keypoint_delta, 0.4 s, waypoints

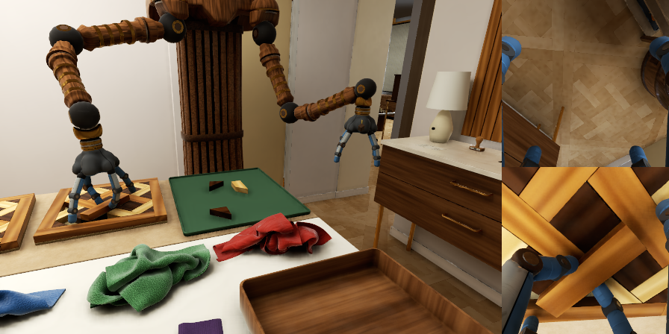R -471 412 846, 8 100 -3, 92 -9 -39, 34, tips 0 -26 178, 116 0 177, -1 28 178, -116 0 177. L 464 348 1193, 0 100 0, -90 0 -43, 195, tips 0 110 179, 110 0 179, 0 -110 179, -110 0 179. Base. Camera 466, 0 32 95, 100 -1 0

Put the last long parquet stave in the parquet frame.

R514504494492496503465506514t500511495i500500500m500483492r500500500 L501501499500500500500500500 B500500500
